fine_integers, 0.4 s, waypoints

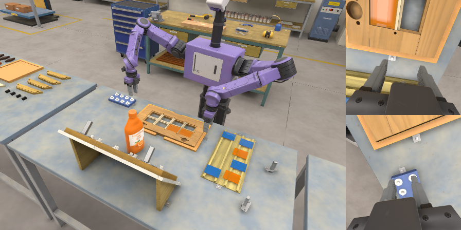R 438 -349 107, 0 0 -100, 100 -1 0, 35. L 395 184 70, 1 0 -100, -99 -14 -1, 67. Base. Camera 1292 537 865, -66 -44 -61, -58 82 4
43791,-34883,10723,-22268,-22143,-4,3470,39498,18443,6955,-23738,20558,-121,6666,0,0,0

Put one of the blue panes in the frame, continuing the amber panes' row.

43776,-34899,10720,-22276,-22149,2,3470,34135,29195,5967,-23860,20487,7,6666,-4,0,4
